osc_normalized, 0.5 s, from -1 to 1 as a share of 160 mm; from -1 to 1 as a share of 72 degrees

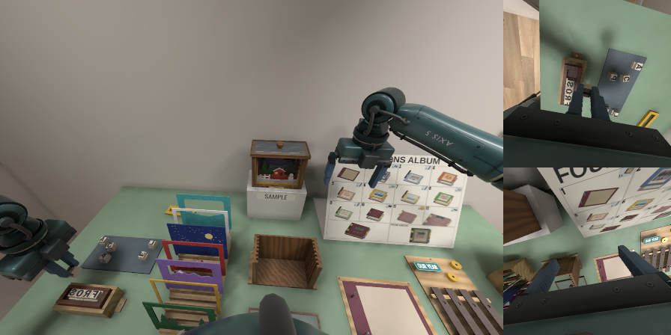R 517 -220 251, 0 0 -100, 0 -100 0, 110. L 275 476 120, 1 1 -100, 100 1 1, 14. Base. Camera 115 9 591, 79 8 -61, 10 -99 0

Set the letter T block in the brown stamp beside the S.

[0.000, 0.000, 0.000, 0.000, 0.000, 0.000, -1.00, -0.182, 0.033, -0.074, 0.000, -0.004, 0.011, 0.83, 0.000, 0.000, 0.000]
